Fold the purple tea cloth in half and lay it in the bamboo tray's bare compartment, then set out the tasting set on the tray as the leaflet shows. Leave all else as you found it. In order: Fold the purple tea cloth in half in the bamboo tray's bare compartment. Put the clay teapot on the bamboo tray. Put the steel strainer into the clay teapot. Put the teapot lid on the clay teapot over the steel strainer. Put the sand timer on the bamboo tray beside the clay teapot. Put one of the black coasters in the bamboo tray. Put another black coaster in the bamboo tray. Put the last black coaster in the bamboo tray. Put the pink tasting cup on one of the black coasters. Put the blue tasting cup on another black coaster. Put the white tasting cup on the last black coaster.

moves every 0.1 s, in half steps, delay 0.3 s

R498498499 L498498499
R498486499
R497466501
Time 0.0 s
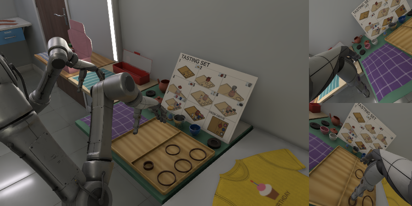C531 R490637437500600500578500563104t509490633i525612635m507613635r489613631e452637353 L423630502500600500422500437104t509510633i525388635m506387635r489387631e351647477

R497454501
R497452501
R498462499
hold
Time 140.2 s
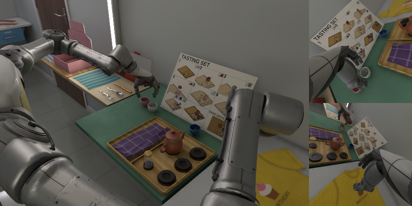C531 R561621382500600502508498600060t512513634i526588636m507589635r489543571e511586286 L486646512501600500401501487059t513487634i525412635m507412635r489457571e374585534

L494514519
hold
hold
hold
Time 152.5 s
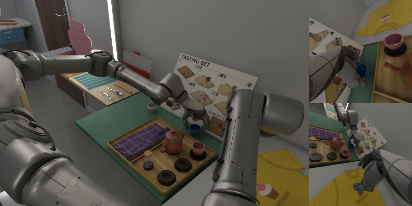C531 R561621382500600502508498600060t512513634i526588636m507589635r489543571e511586286 L541664466502600500402502517048t513481634i526418635m507417635r489456571e434601506

Lt501492499i500502499m500501499r500500498
Lt501489498i500504499m500502499r500500497
Lt501491498r500500497
Lt500492499i499506499m499505499r500500497
Lt500492499r500500497
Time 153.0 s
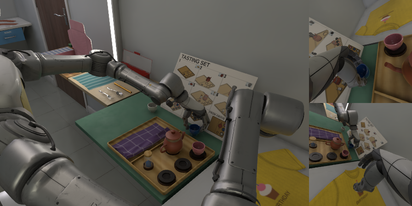C531 R561621382500600502508498600060t512513634i526588636m507589635r489543571e511586286 L541664466502600500402502517043t513480634i526421635m507421635r489456571e434601506

Lt500492499r500500497
hold
L497488497t500491499i500504500m500503499r500499497
L495470494
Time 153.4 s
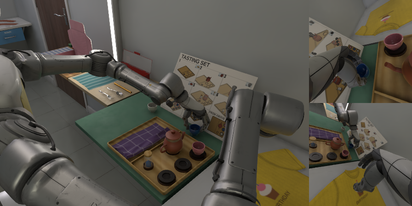C531 R561621382500600502508498600060t512513634i526588636m507589635r489543571e511586286 L541664466502600500402502517042t514479634i526421635m507421635r489456567e433601506

L491446487t500491499r500499497
L487426473t500491499i499505499m500504499r500499498e506456506
L482416457t500491499r500499498
L478418441t500491499r500499499
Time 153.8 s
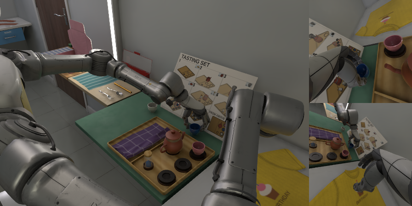C531 R561621382500600502508498600060t512513634i526588636m507589635r489543571e511586286 L540661465502600500402502517042t514479634i526421636m507421635r489455563e434600506

L474434429t500491499r500499499
L469454415t500491498
L466478406t500491498
L463496401t500491498
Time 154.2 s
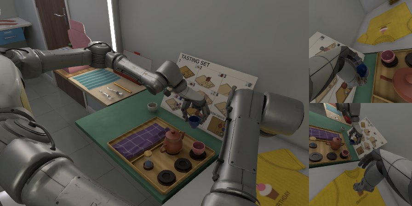C531 R561621382500600502508498600060t512513634i526588636m507589635r489543571e511586286 L537645457502600500402502517042t514479634i525421635m507421635r489454561e435592507

L464514405t500491499e528522465
L467530410498498501500t500491499e526528462
L470544422t500491499e525536460
L476554436t500491499
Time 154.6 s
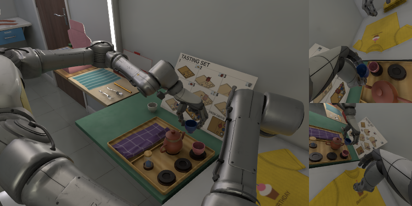C531 R561621382500600502508498600060t512513634i526588636m507589635r489543571e511586286 L531640437502600500402502517042t514479634i525421635m507421635r489453560e439591503

L481554452t499491499
L487544469t499491499
L490530484t499491499
Lt499491498
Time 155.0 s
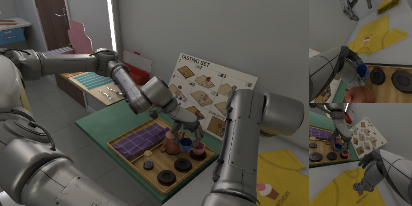C531 R561621382500600502508498600060t512513634i526588636m507589635r489543571e511586286 L525649420502600500401502516042t514479634i525421635m507421635r489453560e444598496

Lt499491498
Lt499491498
Lt499491499
L498502501t499491499
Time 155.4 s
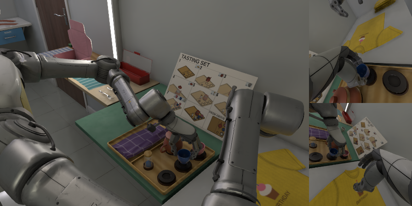C531 R561621382500600502508498600060t512513634i526588636m507589635r489543571e511586286 L523656416502600499401502516042t514480634i525421635m507421635r489453560e444604493

L495510503500502500500t499491499
L493516502t499491499
L496518501t499491499
L498512499501500498500t499491498
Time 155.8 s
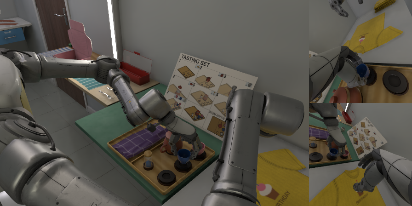C531 R561621382500600502508498600060t512513634i526588636m507589635r489543571e511586286 L524656416502600499401502516042t514480634i525421635m507421635r489453560e444604493

L498504499t499491498
Lt499491498
Lt498491499
Lt498491499
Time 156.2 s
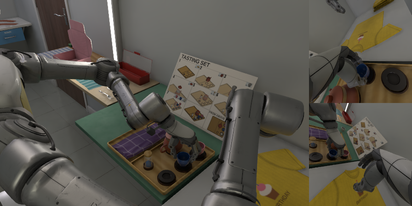C531 R561621382500600502508498600060t512513634i526588636m507589635r489543571e511586286 L523660416502600500401502517042t514479634i525421635m507421635r489453560e443607492

L498498501t499496500i500502500m500502500
Lt500500499i500499500m500500501
Lm500499500
Lt500501500i500499500
Li500499500m500499499
Lt500501500i500499500m500498500
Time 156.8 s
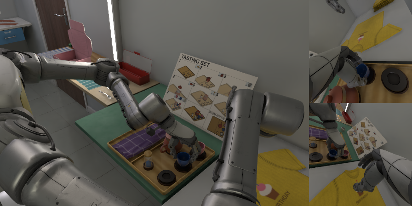C531 R561621382500600502508498600060t512513634i526588636m507589635r489543571e511586286 L523660416502600500402502517044t514481634i525420636m507421636r489453560e443607493

Lt499504500i500495500m500495500r500500501
Lt499506500i500493500m500493500r500502505
L498486501t499504500i500494500m500494500r500503507
L498470501r500503507
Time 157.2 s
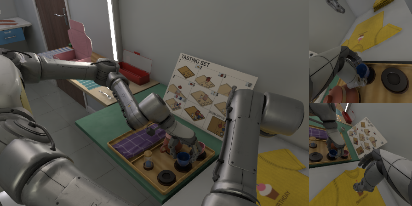C531 R561621382500600502508498600060t512513634i526588636m507589635r489543571e511586286 L523660416502600500402502517047t513482634i525419635m507419635r489453560e443607493

L495448511500502500500r500501506e504460514
L490426526500504500500
L483414541500506500500
L479416556500508500500r500500501
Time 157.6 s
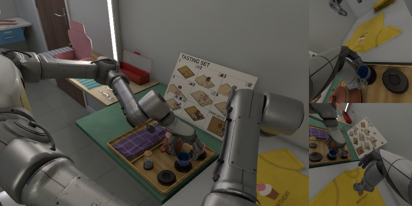C531 R561621382500600502508498600060t512513634i526588636m507589635r489543571e511586286 L523656416502600499402502517058t513486634i525412635m507412635r489457568e443605493

L476432572499508502500
L471456587499508502500
L468478597500508500500e434470566
L467496601500508500500
